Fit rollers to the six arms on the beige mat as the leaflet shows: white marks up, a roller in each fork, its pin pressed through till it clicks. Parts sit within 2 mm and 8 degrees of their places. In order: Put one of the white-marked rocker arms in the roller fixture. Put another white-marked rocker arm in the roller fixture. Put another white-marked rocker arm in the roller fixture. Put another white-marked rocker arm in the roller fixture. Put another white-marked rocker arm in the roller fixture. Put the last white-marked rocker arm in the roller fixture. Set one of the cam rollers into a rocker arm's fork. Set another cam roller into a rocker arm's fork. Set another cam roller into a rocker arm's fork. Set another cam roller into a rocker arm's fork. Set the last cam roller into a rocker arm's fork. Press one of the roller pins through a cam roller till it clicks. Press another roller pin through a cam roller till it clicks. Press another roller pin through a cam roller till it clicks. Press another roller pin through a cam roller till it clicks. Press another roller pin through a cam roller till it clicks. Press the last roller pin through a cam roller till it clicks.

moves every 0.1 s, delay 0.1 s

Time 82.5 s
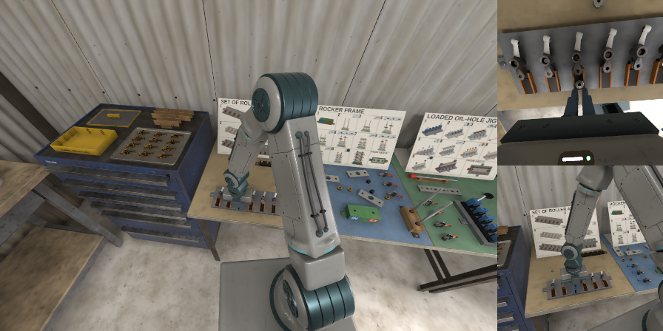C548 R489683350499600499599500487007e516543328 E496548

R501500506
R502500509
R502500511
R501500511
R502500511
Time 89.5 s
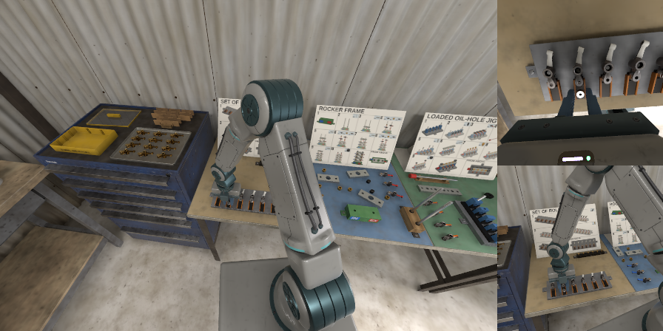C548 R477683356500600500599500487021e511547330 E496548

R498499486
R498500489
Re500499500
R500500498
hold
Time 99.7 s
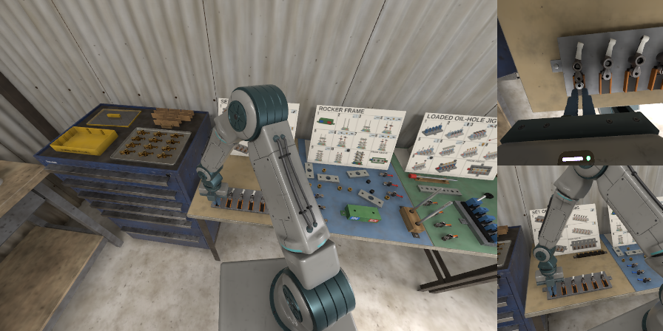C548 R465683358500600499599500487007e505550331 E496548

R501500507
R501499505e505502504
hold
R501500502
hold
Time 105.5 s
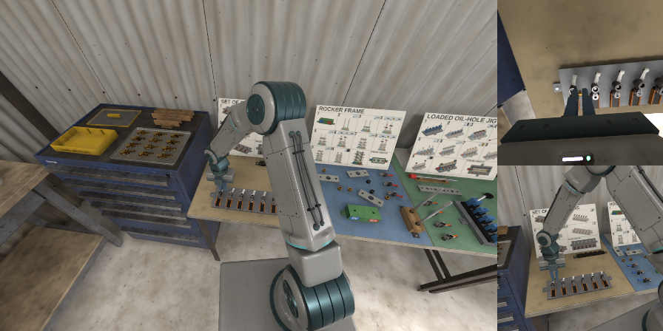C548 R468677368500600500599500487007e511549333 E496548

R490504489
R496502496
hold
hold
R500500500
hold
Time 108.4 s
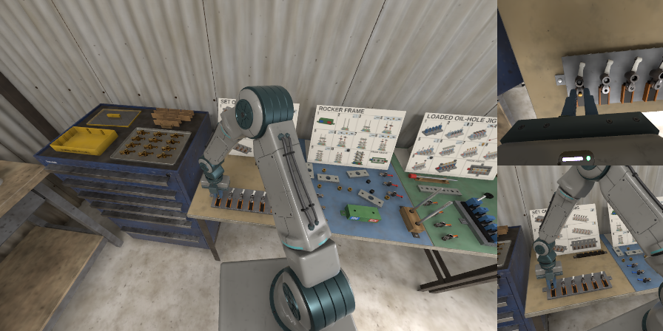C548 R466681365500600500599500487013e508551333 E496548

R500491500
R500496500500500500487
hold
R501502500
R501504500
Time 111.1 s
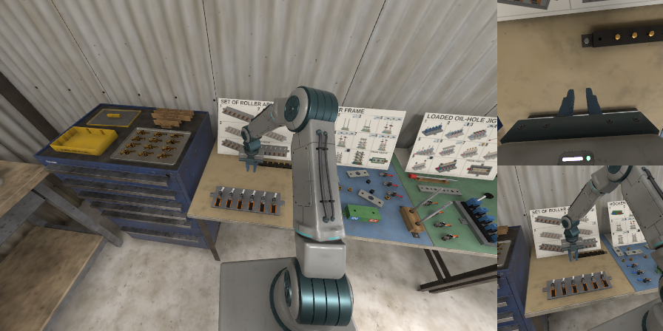C548 R507677405500600499599500487022e538560346 E496548

R543503540
R535506533
R527508525
R516508515
R509507508
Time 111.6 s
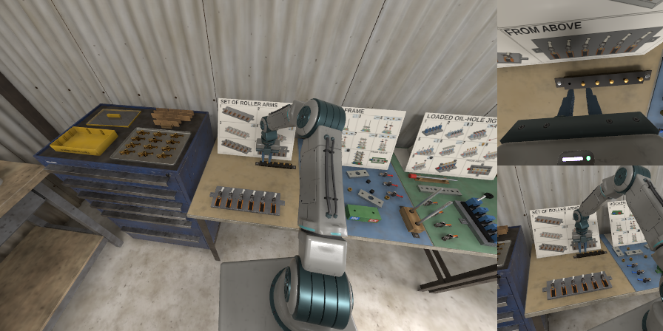C548 R523680420500600499599500487022e546570351 E496548

R504504503
hold
hold
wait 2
R499502501
R499505501
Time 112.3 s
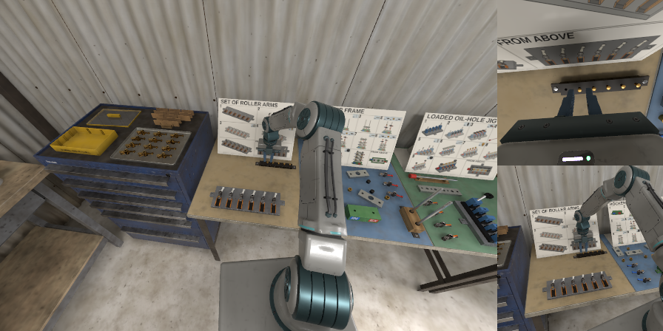C548 R524681421500600500599500487022e546571352 E496548

R500508500
R500508500
R500506500
R500504501
R500502500
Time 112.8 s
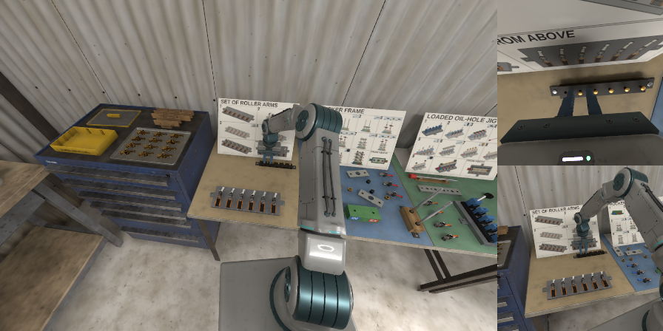C548 R524685421500600499599500487022e546574353 E496548

R500501500500500501485
hold
R500500500500500500500
hold
R500499500
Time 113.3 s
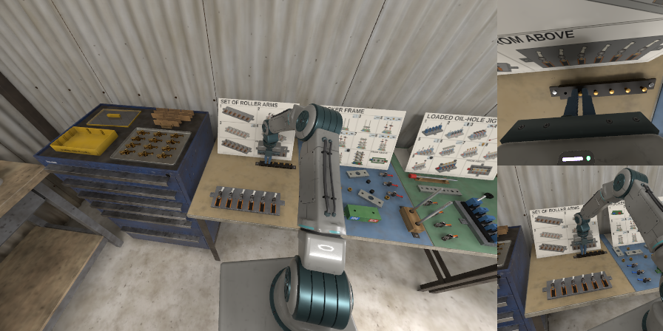C548 R524685421500600499599500487007e546574353 E496548

R500494500500500500497
R499487498
R492480490
R484478480
R471484465
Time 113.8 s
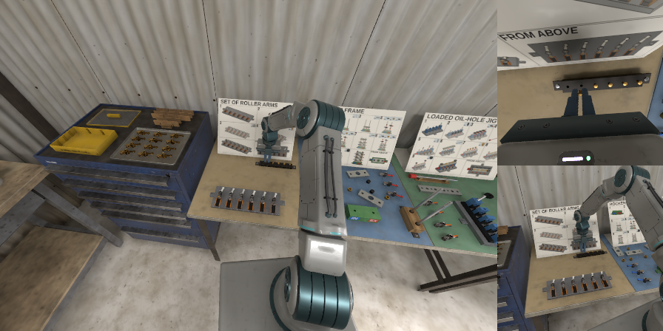C548 R521678417500600500599500487007e545567350 E496548

R461492453
R454498445e478471481
R453500443e475474481
R453500442e472476481
R452500442e469479481
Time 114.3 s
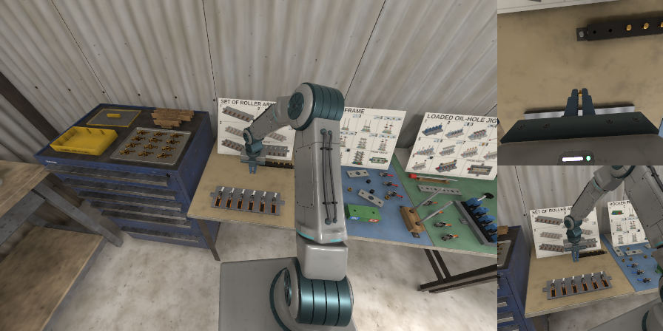C548 R500676390500600500599500487007e533552340 E496548

R454501445
R458502449
R466503459
R474504469
R484505481
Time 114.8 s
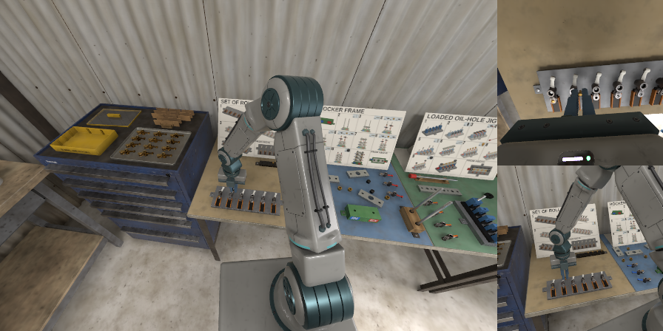C548 R481677367500600500599500487007e519546332 E496548

R491504489
hold
R499501499
hold
hold
hold
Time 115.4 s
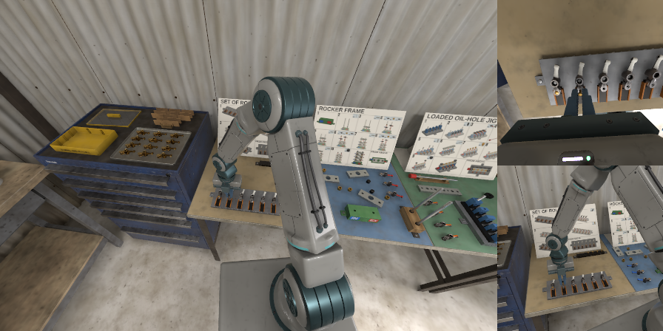C548 R478678364500600499599500487007e516546332 E496548

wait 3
R500500499
R499501499
hold
R500503500
R501503500
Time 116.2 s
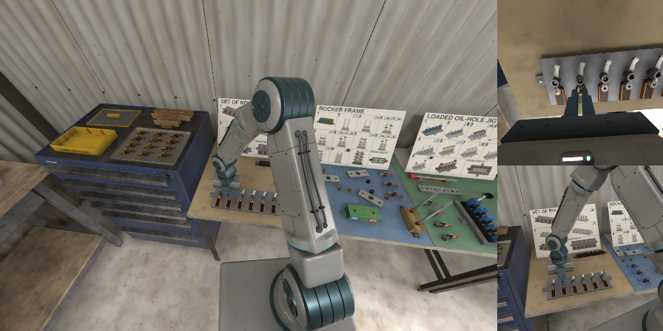C548 R478679364500600499599500487007e516546332 E496548

hold
hold
R500502500
R500504500
R501505500
R501505500500500500507
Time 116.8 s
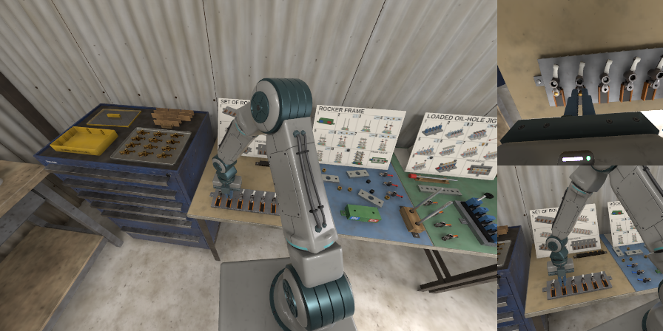C548 R478680364500600499599500487007e515547332 E496548

hold
hold
hold
hold
R500495500
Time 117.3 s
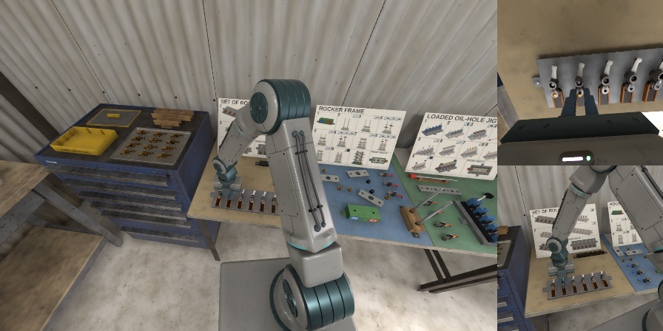C548 R478681363500600499599500487014e515548333 E496548

R500490500
R500491500
R500495500500500500486
R500500501
R500502500
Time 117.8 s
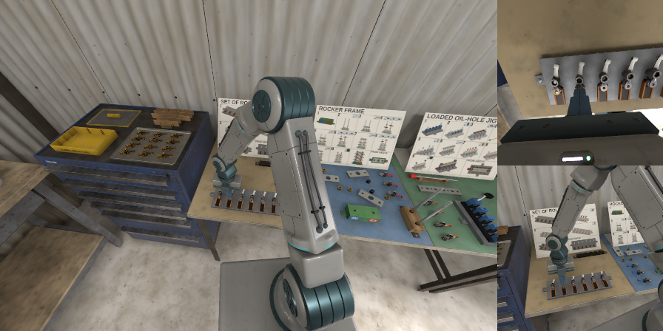C548 R478678364500600499599500487000e516546331 E496548

R500504500
R500506500
R500507500
R500509500
R500510500
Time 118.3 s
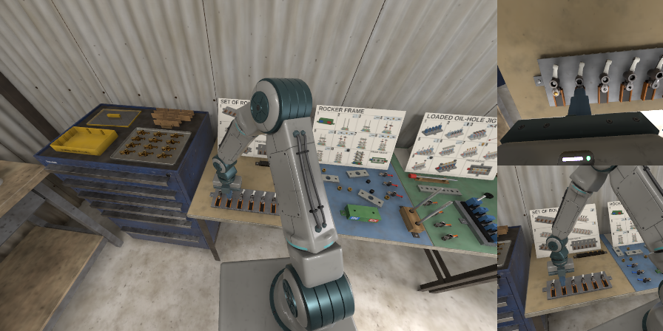C548 R478680364500600499599500487000e515547333 E496548

R500511500
hold
hold
R500503501
R502498503
R509492510
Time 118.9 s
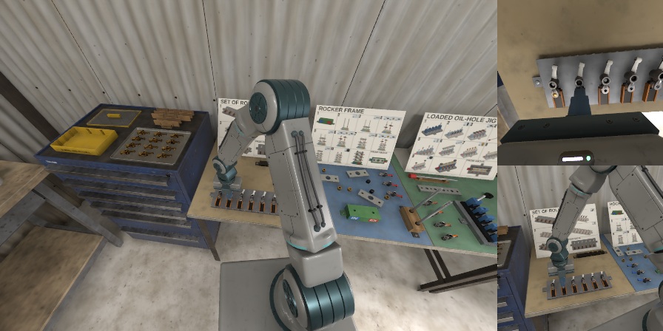C548 R478681364500600499599500487000e515548333 E496548

R518487518501500500522
R530489531
R538495539500500500500e533506513
R544499545
R546499547
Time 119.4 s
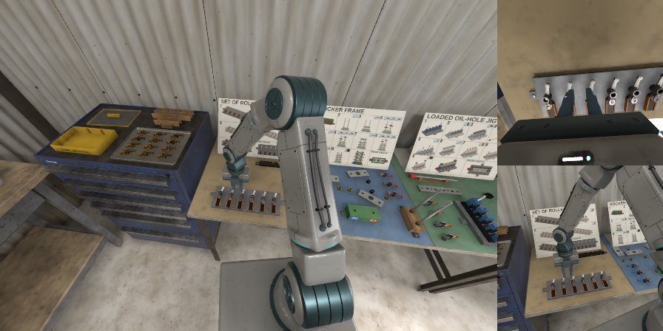C548 R491677377500600500599500487022e528549337 E496548

R546499546
R545500546
R546500547
R545500547
R543501544
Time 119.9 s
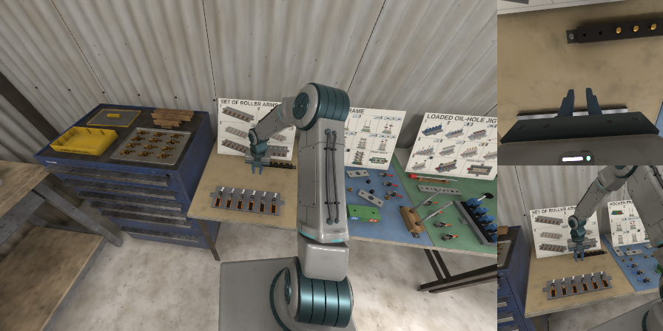C548 R514677401500600499599500487022e543558344 E496548

R540503540
R533505533
R524507525e514521510
R515508515
R508507508
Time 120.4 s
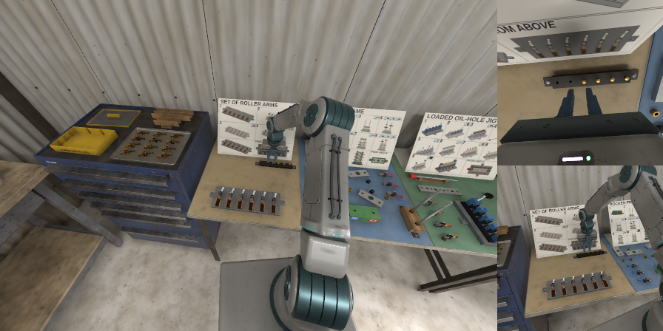C548 R531680418500600499599500487022e551569350 E496548

R503504503
R501502502
hold
R500500500
hold
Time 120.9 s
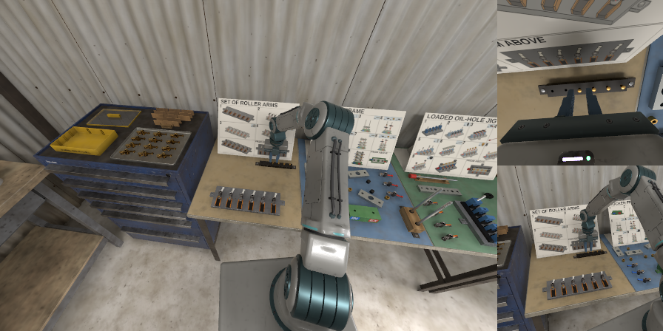C548 R532681420500600500599500487022e551571351 E496548

hold
hold
R499502500
R499504500
R499507500
R500508500
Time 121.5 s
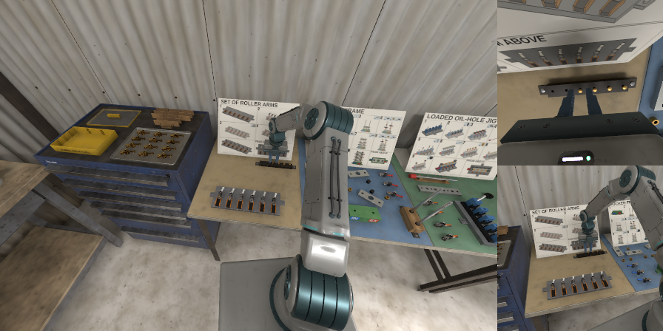C548 R532683420500600500599500487022e551571351 E496548

R500507499
R500505500
hold
R500501500500500500485
hold
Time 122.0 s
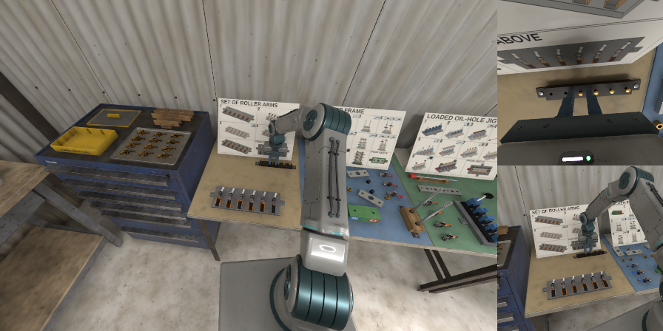C548 R532685420500600500599500488013e551573352 E496548

hold
hold
R500499500
R500494499500500500497
R498487497
R492480488
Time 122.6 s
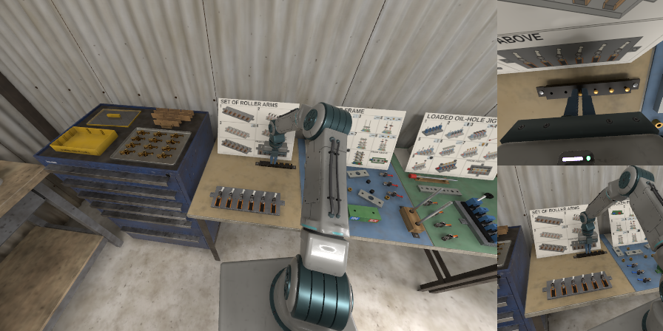C548 R531683419500600500599500487007e551571351 E496548

R484478478
R473483463
R464492452
R459498445
R459500443
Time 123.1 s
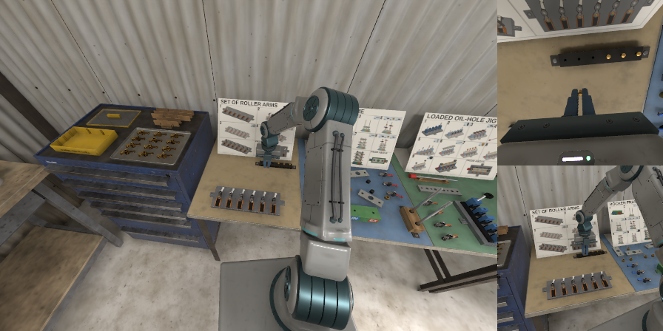C548 R517676400500600500599500487007e543555342 E496548

R459500442
R458500443e474479482
R460501445e474483483
R464502450
R470503459
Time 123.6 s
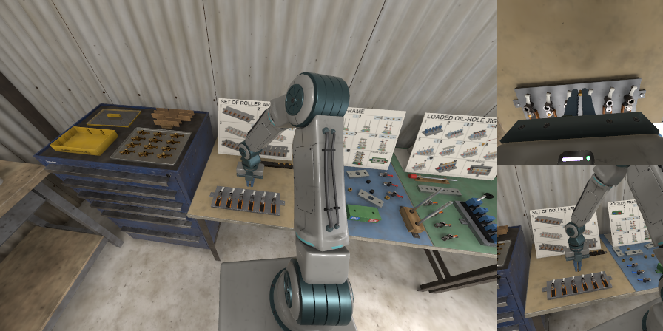C548 R498676372500600500599500487007e529545332 E496548

R477505469
R486505481
R493504490
R497503496
hold
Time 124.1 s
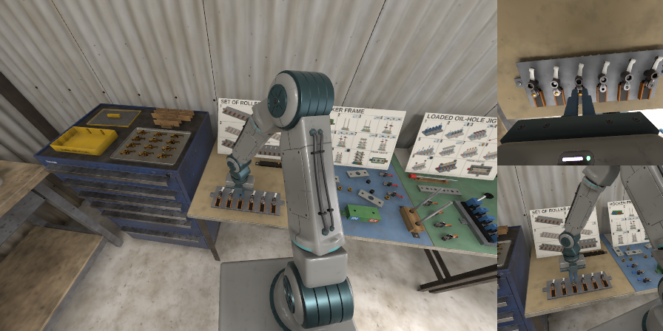C548 R491678362500600500599500487007e523543330 E496548

hold
hold
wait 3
R500500499
R499500499
R499501499
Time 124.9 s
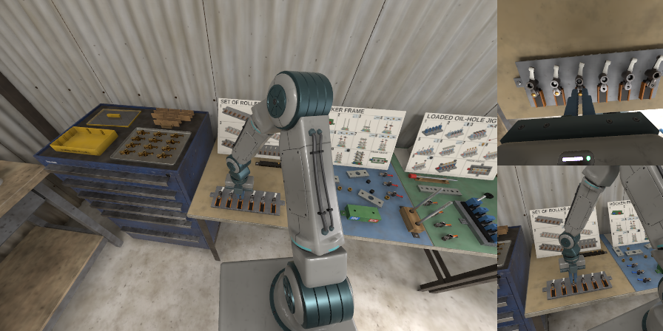C548 R491678362500600499599500487007e523543330 E496548

hold
R501502500
R501503500
hold
hold
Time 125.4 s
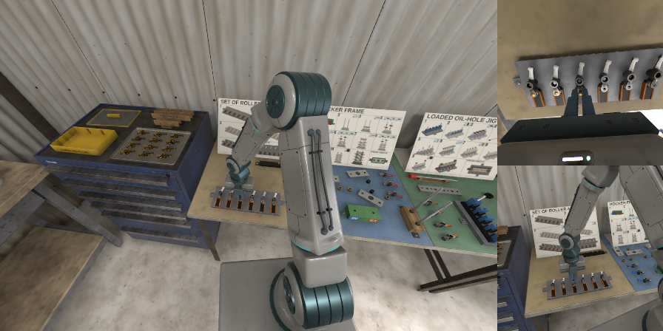C548 R490679362500600500599500487007e522544331 E496548

R500500500
R500498500
R500497502
R500497503
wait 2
R500500500
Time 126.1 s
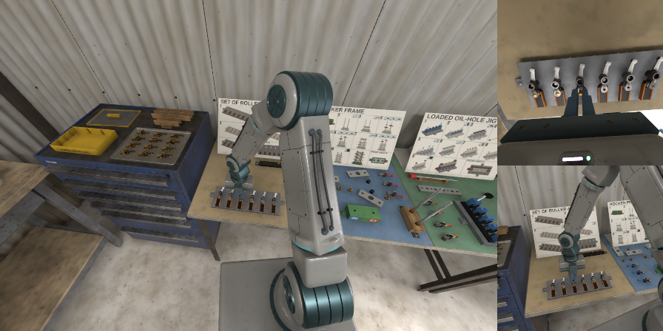C548 R490678363500600500599500487007e523544330 E496548

hold
hold
R500500498
R500501496
hold
R500502499
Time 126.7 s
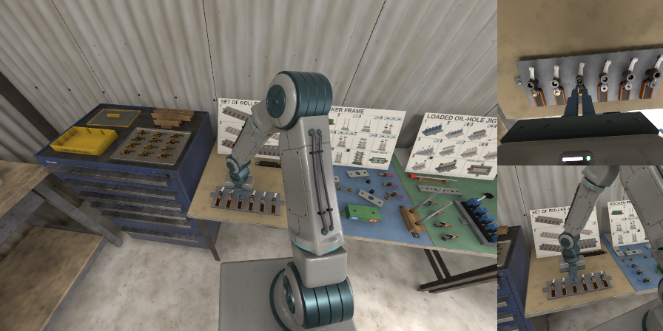C548 R490679362500600499599500487007e523543330 E496548

R500502500
R500503500
hold
R500501500
hold
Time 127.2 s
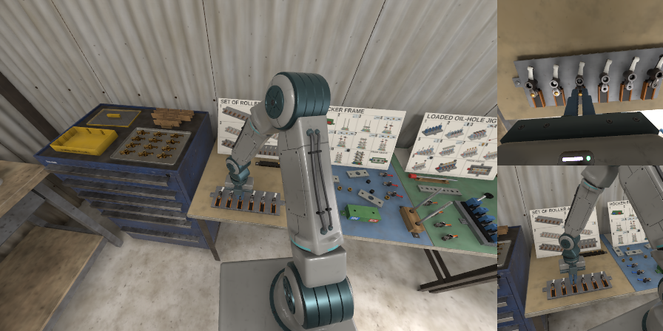C548 R490679362500600499599500487007e522544331 E496548

hold
R500502500
R500503500
R501504500
R501505500500500500507
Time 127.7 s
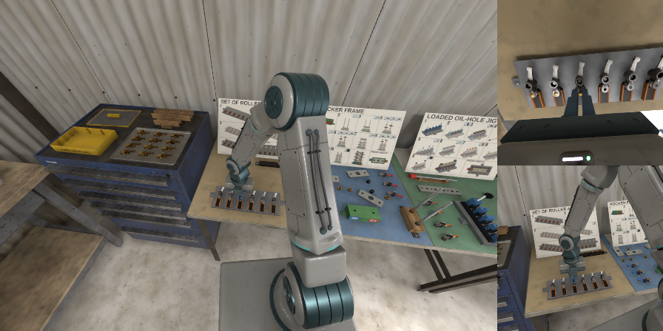C548 R490680362500600500599500487007e522544331 E496548

hold
hold
R500494500
R500490500
R500491500
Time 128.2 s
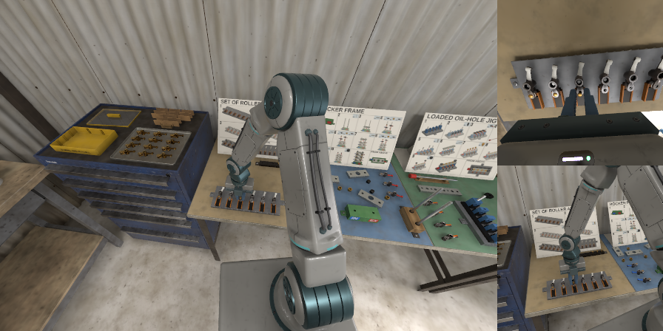C548 R491679362500600500599500487014e522544331 E496548

R500496500500500500486
hold
R500502500
R500504500
R500506500
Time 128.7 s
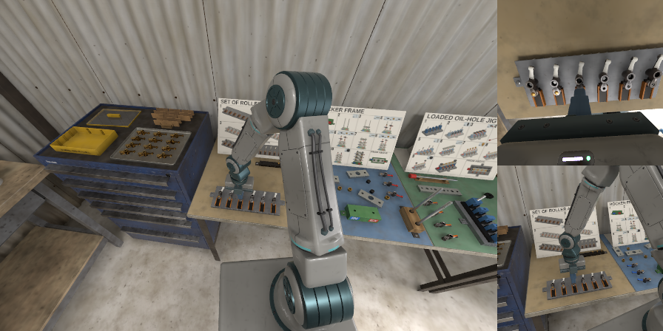C548 R491679362500600500599500487000e522544330 E496548

R500508500
R500509500
R500510500
R500511500
hold
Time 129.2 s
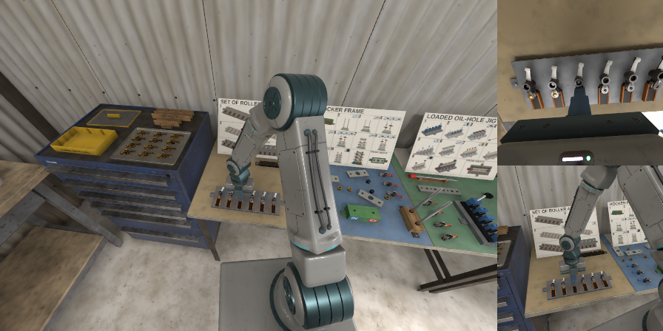C548 R491681362500600500599500487000e521545332 E496548

hold
R500503501
R502498503
R509492512
R519487522500500500522
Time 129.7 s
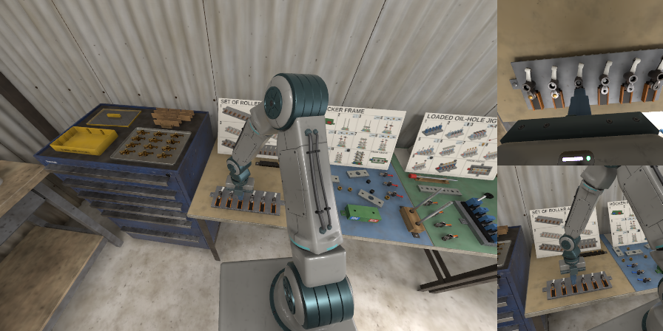C548 R492680363500600499599500488000e523545332 E496548

R533488539
R542495548e537511514
R547499555e539517518
R549500556e537521519
R549499557
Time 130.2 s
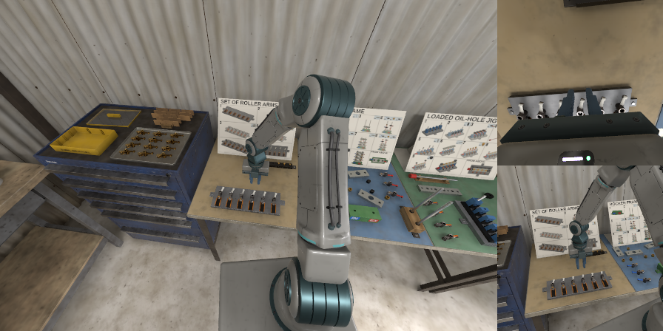C548 R512677387500600499599500487022e540550338 E496548

R549500556
R546501554
R542503549
R534505540
R526508530
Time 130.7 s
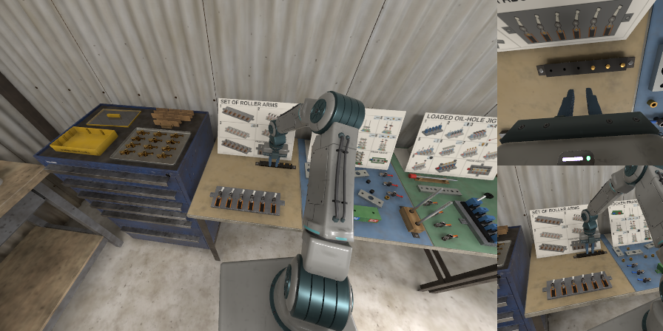C548 R534678413500600499599500487022e553564347 E496548

R516508519
R509507511
R504504505
hold
hold
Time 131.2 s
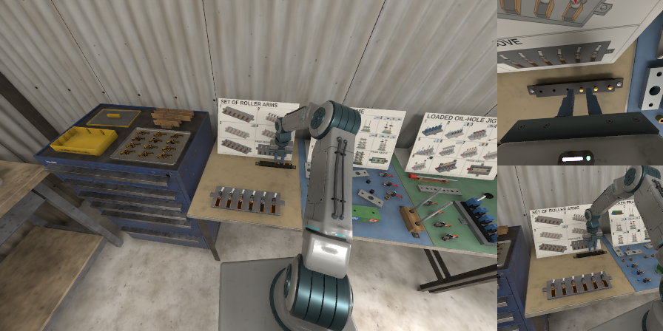C548 R539681419500600499599500487022e555570350 E496548

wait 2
R500502500
R501504500
R502507500
R502508500
R501507500
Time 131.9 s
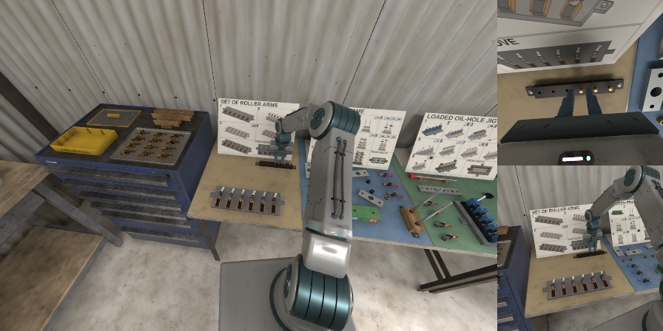C548 R539683419500600500599500487022e555571350 E496548

R500505500
hold
R500501500500500500485
hold
hold
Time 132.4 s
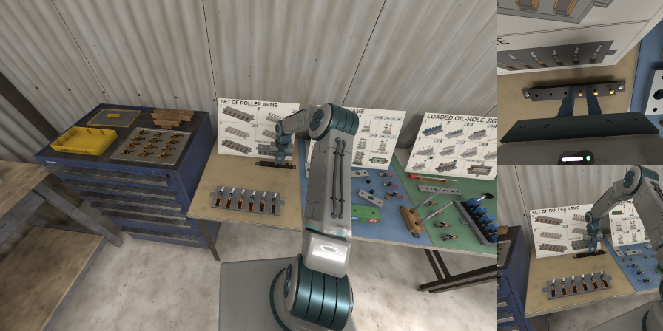C548 R539685419500600500599500487007e555572351 E496548

hold
R500499499
R500494499500500500497
R499487498500500500506
R493480490
R487477479e499474485
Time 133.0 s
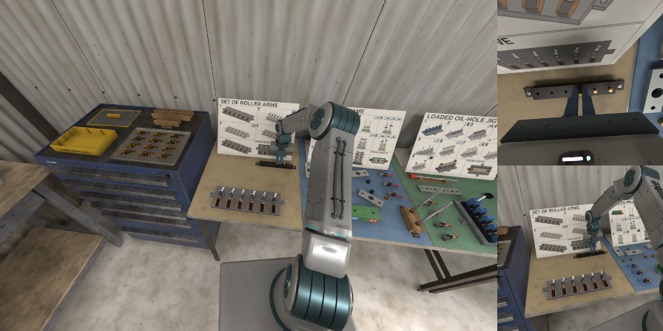C548 R539682418500600500599500487007e554568349 E496548

R477483464
R470492452
R464499445
R462500442
R463500440
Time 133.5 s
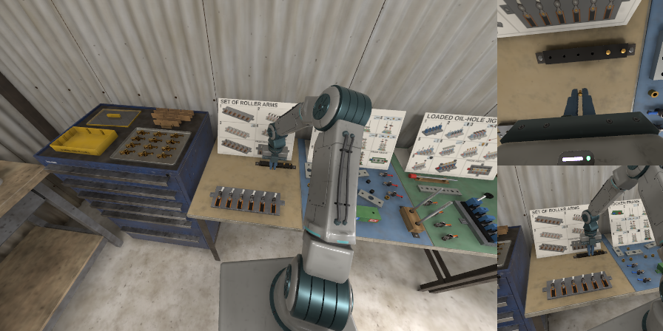C548 R525676397500600500599500487007e547552339 E496548

R463500441
R464501443
R466502448
R473504458
R480505468
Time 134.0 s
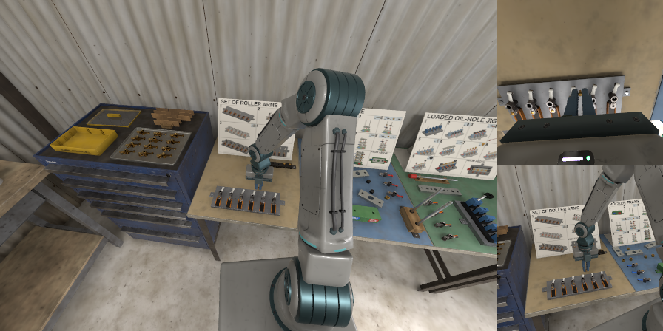C548 R508676368500600500599500487007e533542330 E496548

R488505480
R494504489
R497502496
R499501499
hold
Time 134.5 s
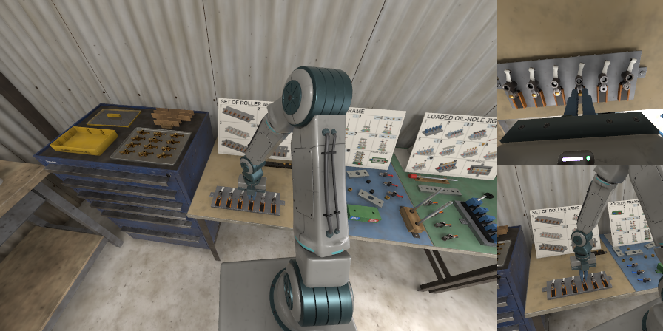C548 R503678361500600499599500487007e529541328 E496548

hold
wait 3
R500500499
R499501499
hold
R500502500
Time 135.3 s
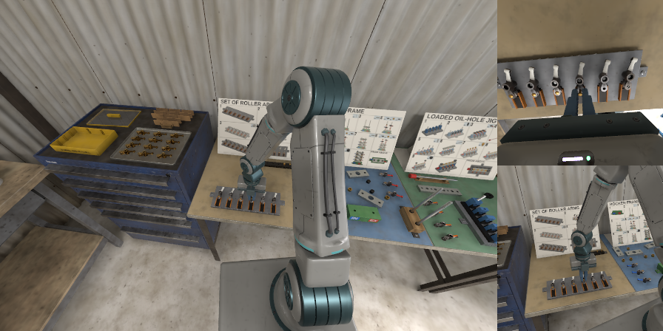C548 R503678360500600499599500487007e529541329 E496548

R501502500
R500503500
R500502500
hold
hold
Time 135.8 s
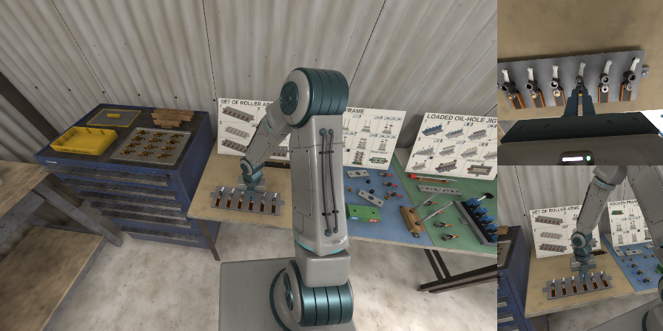C548 R503679360500600499599500487007e529542329 E496548

hold
R500502500
R500503500
R500505500
R500505500500500500510
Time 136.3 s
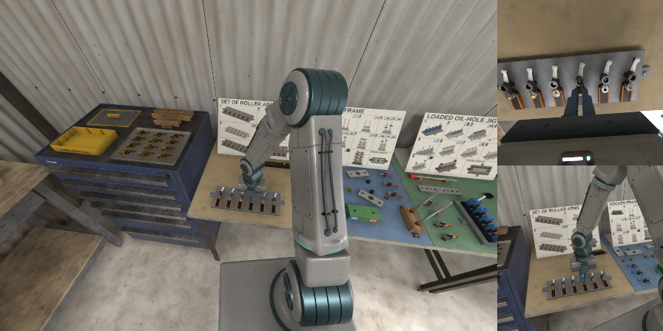C548 R503680360500600499599500487007e528542330 E496548

R500504500500500500506
hold
R500500500
R500499500
R500495500
R500490500e507494494
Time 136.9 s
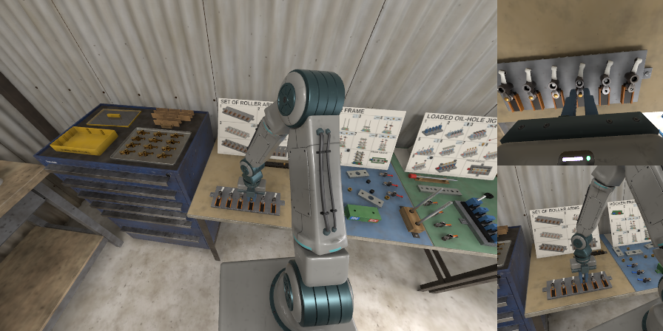C548 R503681360500600499599500487013e528543330 E496548

R501491500e507495495
R501496500500500500487e504497498
hold
R499502500
R500504500
